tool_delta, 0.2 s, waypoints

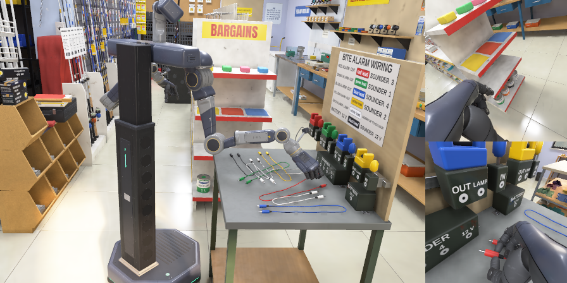R 480 631 1386, 43 87 25, 50 0 -87, 1, tips 18 35 106, 18 58 108, 6 43 69, -10 41 61, -21 40 55. L -227 480 2107, 22 97 -14, -52 0 -85, 72, tips 15 12 123, 15 -106 124, 6 -44 74, -10 -40 66, -21 -39 59. Base. Camera 661, 2 33 94, 100 -5 0

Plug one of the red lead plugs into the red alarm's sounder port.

R508490498500500501499t501508497i501492496m500501498r500500500l500500499 L500500500t500500500i500500500m500500500r500500500l499500500 B500500500
